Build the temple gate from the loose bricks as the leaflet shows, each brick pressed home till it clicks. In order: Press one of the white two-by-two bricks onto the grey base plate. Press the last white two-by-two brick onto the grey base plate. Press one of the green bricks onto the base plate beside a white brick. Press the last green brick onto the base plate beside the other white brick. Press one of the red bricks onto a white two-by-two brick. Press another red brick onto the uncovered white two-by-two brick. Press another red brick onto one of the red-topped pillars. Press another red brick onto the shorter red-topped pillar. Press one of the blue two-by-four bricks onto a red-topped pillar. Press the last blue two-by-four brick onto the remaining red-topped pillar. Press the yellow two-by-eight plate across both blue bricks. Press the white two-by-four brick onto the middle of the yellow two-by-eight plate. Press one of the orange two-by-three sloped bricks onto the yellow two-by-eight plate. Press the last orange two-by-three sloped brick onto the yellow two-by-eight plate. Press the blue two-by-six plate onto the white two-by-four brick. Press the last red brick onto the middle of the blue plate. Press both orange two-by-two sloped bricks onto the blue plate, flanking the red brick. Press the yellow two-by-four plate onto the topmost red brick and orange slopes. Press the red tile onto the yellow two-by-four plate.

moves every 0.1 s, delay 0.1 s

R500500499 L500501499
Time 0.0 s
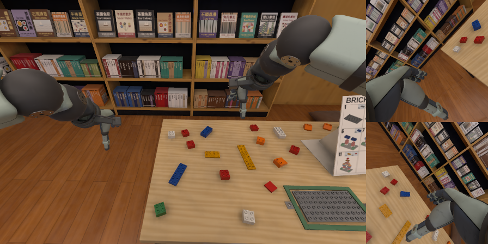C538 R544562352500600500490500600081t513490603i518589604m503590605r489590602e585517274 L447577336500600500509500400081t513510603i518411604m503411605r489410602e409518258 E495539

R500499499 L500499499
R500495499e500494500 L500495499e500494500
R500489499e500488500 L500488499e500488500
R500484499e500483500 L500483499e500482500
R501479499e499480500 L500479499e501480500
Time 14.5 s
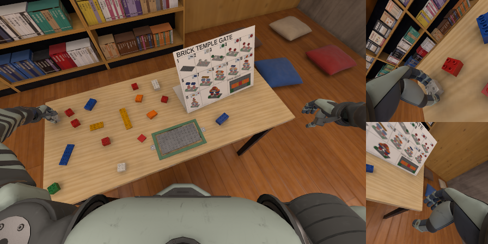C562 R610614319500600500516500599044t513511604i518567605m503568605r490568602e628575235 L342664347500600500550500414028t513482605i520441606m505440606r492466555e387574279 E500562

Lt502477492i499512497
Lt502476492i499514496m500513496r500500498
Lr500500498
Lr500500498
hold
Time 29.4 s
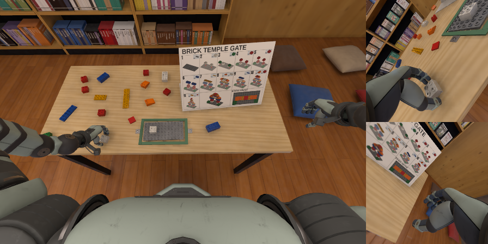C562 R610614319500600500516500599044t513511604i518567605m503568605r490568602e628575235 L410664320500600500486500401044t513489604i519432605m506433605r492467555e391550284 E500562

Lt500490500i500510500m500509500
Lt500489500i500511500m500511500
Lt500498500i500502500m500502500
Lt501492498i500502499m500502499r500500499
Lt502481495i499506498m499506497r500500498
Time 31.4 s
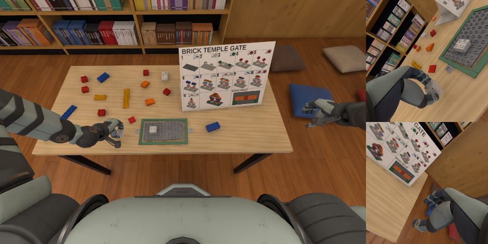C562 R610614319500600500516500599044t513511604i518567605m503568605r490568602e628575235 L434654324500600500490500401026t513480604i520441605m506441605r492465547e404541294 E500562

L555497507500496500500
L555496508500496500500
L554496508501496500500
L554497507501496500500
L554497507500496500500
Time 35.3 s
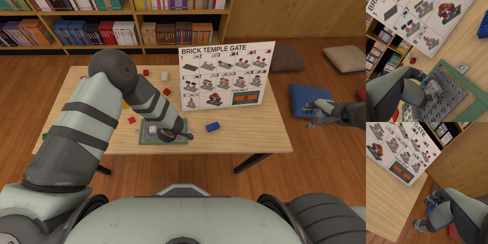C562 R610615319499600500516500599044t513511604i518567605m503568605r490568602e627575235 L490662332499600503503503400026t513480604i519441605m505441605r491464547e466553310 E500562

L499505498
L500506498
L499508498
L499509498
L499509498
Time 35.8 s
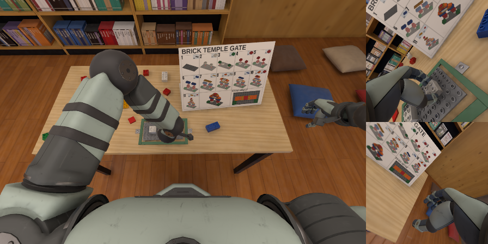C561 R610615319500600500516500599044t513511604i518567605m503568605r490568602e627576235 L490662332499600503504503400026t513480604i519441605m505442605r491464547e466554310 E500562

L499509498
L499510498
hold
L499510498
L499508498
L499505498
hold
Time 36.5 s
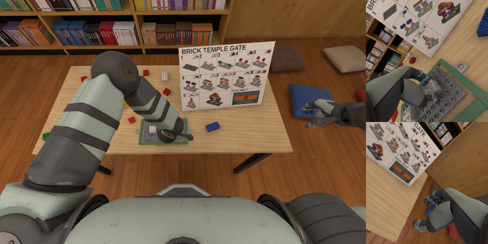C561 R610615319499600500516500599044t513511604i518567605m503568605r490568602e627576236 L490663332499600503503503400026t513480604i519442605m505442605r491464547e466555310 E500562

hold
hold
L499504498t501485496i500507498m500507498
L499502498t500501500i500501500m500501500
L499502498i500499500m500499500
L499501498
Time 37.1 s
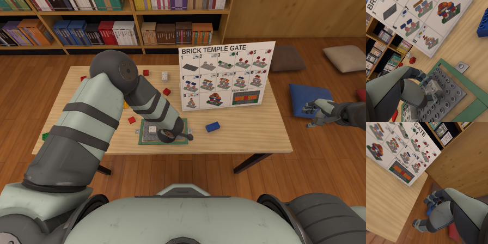C562 R610615319499600500516500599044t513511604i518567605m503568605r490568602e627575235 L490663332499600503504503400028t513482604i519441605m505441605r491464547e466554310 E500562

Lt500500499i500499500m500499500
L499498499t500501500i500499500m500499500
L496490499t500505500i500495500m500495500
L489482499t500509500i500492500m500492500r500501504
L472482498500499500500t500507500m500494500r501502505
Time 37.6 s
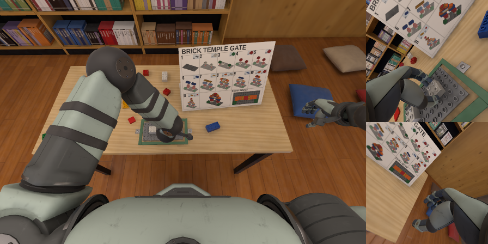C562 R610614319499600500516500599044t513511604i518567605m503568605r490568602e627575235 L489660331499600503503503400035t512485604i519437605m505437605r491464547e465552310 E500562

L456487497t500503500i500497500r501502506e463482502
L447493496500498500500e454487502
L444497496499496500500r500501503e452489499
L444499495499496500500
L444499496500496499500
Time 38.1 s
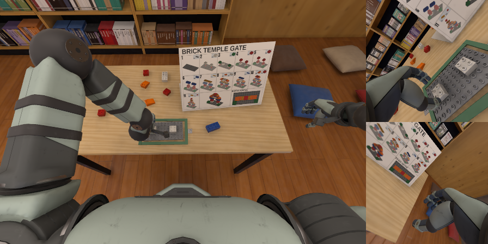C562 R610615319500600500516500599044t513511604i518567605m503568605r490568602e628575235 L464654330498600502508502400045t512489604i519432605m505432605r492466554e447544310 E500562

L444500496500496499500r500500501
L443500496499496500500
L444500495499496500500
L445500495500496500500
L444500496500496500500
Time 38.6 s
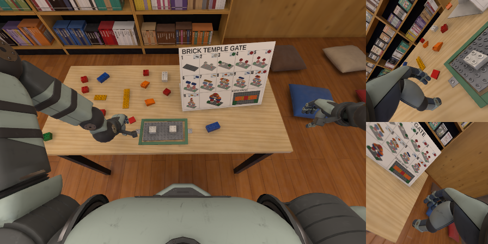C562 R610615319499600500516500599044t513511604i518567605m503568605r490568602e628576235 L434654328499600501515501401044t512489604i519432605m505432605r492466555e419539302 E500562

L444499497500496499500
L444499496500496499500
L444500496500496500500
L445500496499496500500e476500476
L445500497499496500500
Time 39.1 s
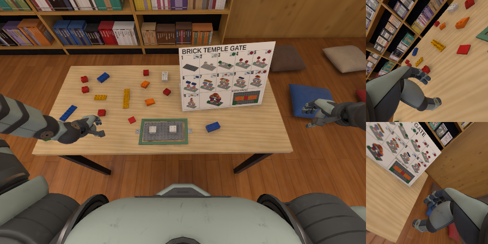C562 R610614319500600500516500599044t513511604i518567605m503568605r490568602e628576235 L404653327499600501523501403044t512489604i519432605m505432605r492466555e400538289 E500562

L444500496500496500500
L444499496500496500500
L444500496500496500500
L444500497500496500500
L444500496500496500500
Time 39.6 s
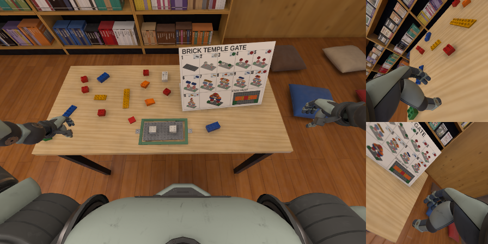C562 R610614319500600500516500599044t513511604i518567605m503568605r490568602e628575235 L374652326500600500530500404044t512489604i519432605m505432605r492466555e391540279 E500562

L445499496500496500500
L447500497500497500500
L450502497500497500500
L462505498
L476507498
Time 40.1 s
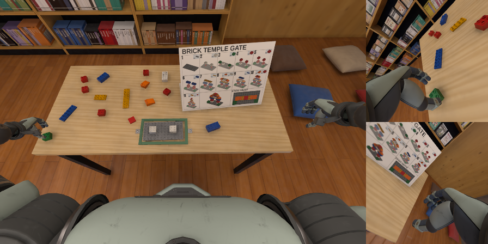C562 R611614319500600500516500599044t513511604i518567605m503568605r490568602e628575235 L346652324500600499535499406044t512489604i519432605m505432605r492466555e384548273 E500562

L489506498500500501500
hold
hold
hold
L500500500
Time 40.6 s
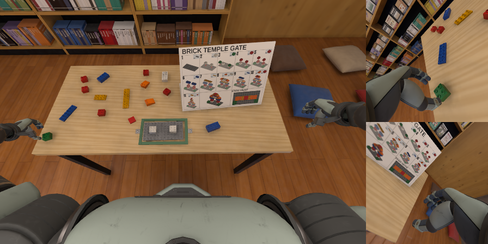C562 R611614319500600500516500599044t513511604i518567605m503568605r490568602e628575235 L342654324500600499535499406044t512489604i519432605m505432605r492466555e383553272 E500562

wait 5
L501501500
hold
L501501499
hold
hold
L499507498
L499514497501499500500
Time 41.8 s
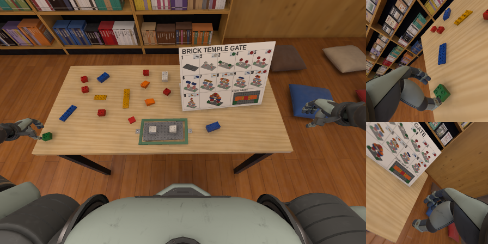C562 R610614319500600500516500599044t513511604i518567605m503568605r490568602e628575235 L342654324500600499535499406044t512489604i519432605m505432605r492466555e383553272 E500562

L499519497
L499519498
L499516499
L500511500
L500506499
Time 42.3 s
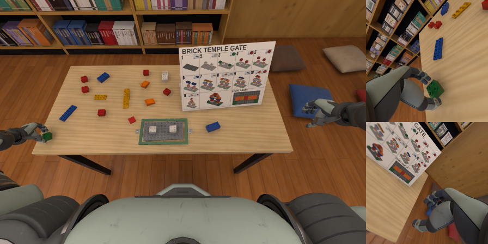C562 R611614319500600500516500599044t513511604i518567605m503568605r490568602e628575235 L341662323500600500536500407044t512489604i519432605m505432605r492466555e382561272 E500562

L500503499
hold
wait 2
Lt500496500i501503500m500503500
Lt500493500i501507500m500507500
Lt500490500i500510500m500510500
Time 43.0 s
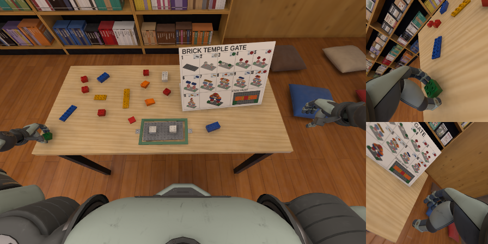C562 R610614319500600500516500599044t513511604i518567605m503568605r490568602e628575235 L341664323500600500536500407043t512489604i520433605m505433605r492466555e382562273 E500562

Lt500489500i500511500m500511500
Lt500499500i500501500m500501500
Lt501490498i499503499m500503498r500500499
Lt502480494i499507497m499507496r500500497
Lt503476492i499511497m499511496
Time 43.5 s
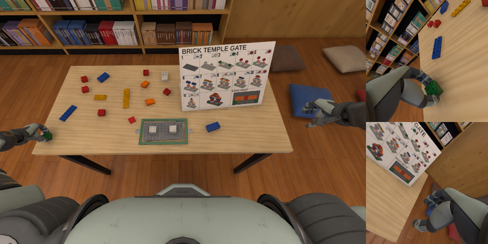C562 R610614319500600500516500599044t513511604i518567605m503568605r490568602e628575235 L341664324500600500536500407029t512482605i520440605m505440605r492466555e382562273 E500562

Li499511497
Lt502477493i498513497m500513496r500500498
Lr500500498
Lr500500498
Lt502476492r500500498
L502495499
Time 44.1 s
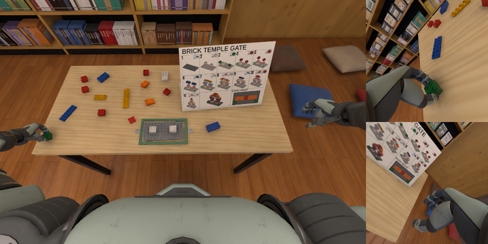C562 R611614319500600500516500599044t513511604i518567605m503568605r490568602e628575235 L341664324500600500536500407026t513480604i519441605m505441605r492466551e382562273 E500562

L504486499i499512497m499512496r500500498
L515481500e500474496
L531481500500501499500e504468500
L544485499500503499500t501476492r500499499e509467505
L551492498500504500500e511473508
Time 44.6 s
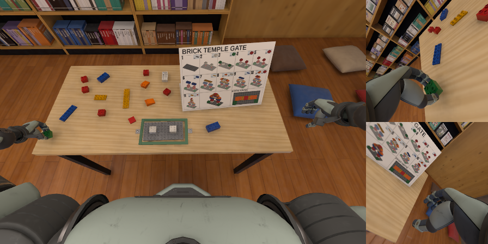C562 R611614319500600500516500599044t513511604i518567605m503568605r490568602e628575235 L348657324500600500536500407026t513480604i519441605m505442605r492466549e383552272 E500562

L554497499500505500500e511479509
L554498499499505500500e511483510
L554499499500506500500r500499499
L554499499500506500500
L554498499500506499500
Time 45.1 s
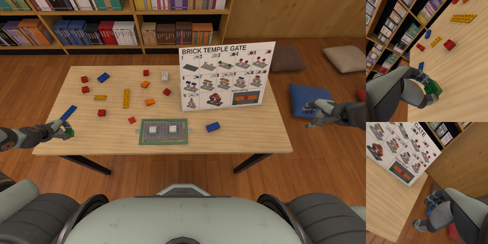C562 R610615319500600500516500599044t513511604i518567605m503568605r490568602e628576235 L376654323500600500527500404026t512480604i519441605m505441605r492465548e389541277 E500562

L554498499500505499500
L554499499500505500500
L554499499500506500500
L554499499500506500500
L554498499500505499500
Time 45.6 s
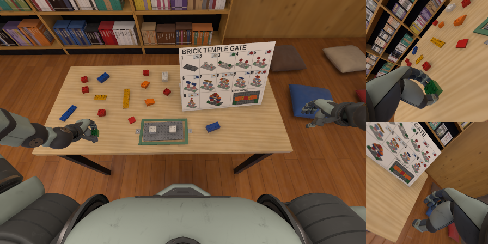C562 R610615319500600500516500599044t513511604i518567605m503568605r490568602e628576235 L406653323500600500517500401026t512480604i519441605m505441605r492464547e396538285 E500562

L553498499500505499500
L553498500500506500500
L554499500500506500500
L554499499500505500500
L552499499500505500500
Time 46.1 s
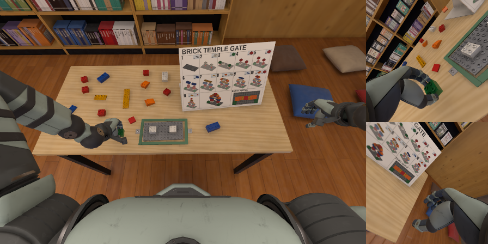C562 R610615319500600500516500599044t513511604i518567605m503568605r490568602e628576235 L435652323500600500507500400026t512480604i519441605m505441605r492464547e412538298 E500562

L549501499500504500500
L539505499500502500500
L525510500
L512510500
L503506499
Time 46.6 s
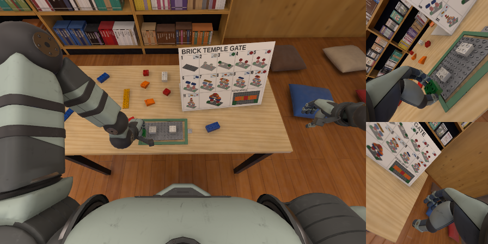C562 R610615319500600500516500599044t513511604i518567605m503568605r490568602e627576235 L458654322500600500501500400026t512480604i519441605m505441605r492464547e437540308 E500562

hold
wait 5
L499501499
hold
hold
Lt501477492r500499500
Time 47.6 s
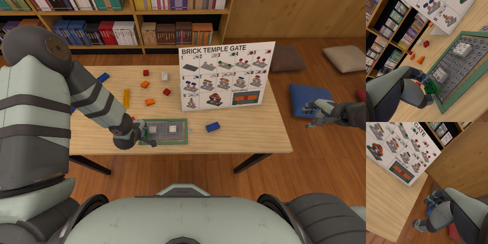C562 R610615319500600500516500599044t513511604i518567605m503568605r490568602e628576235 L459655322500600500501500400026t512480604i519441605m505441605r492464547e438542309 E500562

hold
L499501499t501475491i499513496m500513495
L497507499501500499500t502473490i499514496
L496513499m500514494e490513502
L497515500
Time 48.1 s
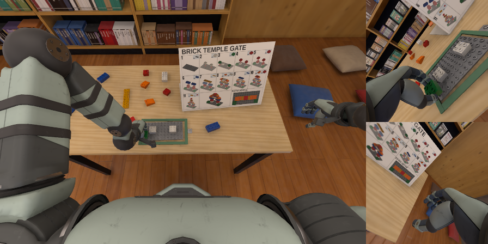C562 R610615319499600500516500599044t513511604i518567605m503568605r490568602e627576235 L458657322501600500501500400026t511480604i520442605m505441605r492464547e437543309 E500562

L500514500
L502510500501500500500
L503506501
L501503502
L498502502
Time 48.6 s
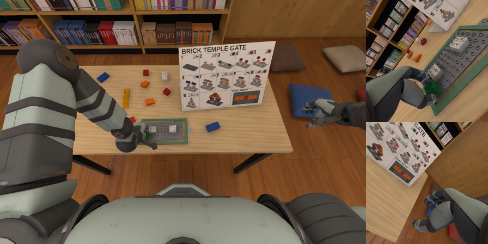C562 R610614319500600500516500599044t513511604i518567605m503568605r490568602e628575235 L459661323501600501501501400026t511480604i520442605m505441605r492464547e437549310 E500562

L496501500
L496501497
L499501496
L502501496
L503501498t504473490m500514495
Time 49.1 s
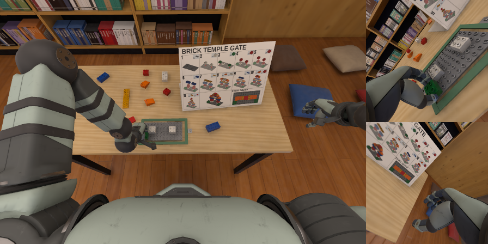C562 R610614319500600500516500599044t513511604i518567605m503568605r490568602e628575235 L458662322501600501502501400026t511480604i520442605m505441605r492464547e436549310 E500562

L502501501
L500502503
L498502502
L497501500
L497502498
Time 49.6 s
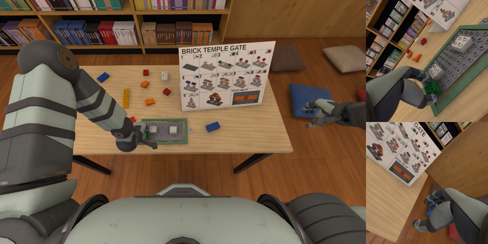C562 R610614319500600500516500599044t513511604i518567605m503568605r490568602e627575235 L458662323501600501501501400026t512480604i520442605m506441605r492464547e437549311 E500562

L499503498
L500504498
L500505498
L500507498
L500509498
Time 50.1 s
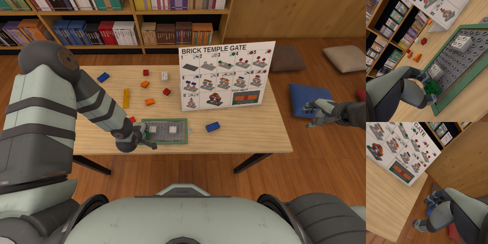C561 R610614319500600500516500599044t513511604i518567605m503568605r490568602e627575235 L458662323501600502502502400026t512480604i520442605m506441605r492464547e437549311 E500562

L499509498
L499508498
L499509498t505473490
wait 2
L500507498
L500504498
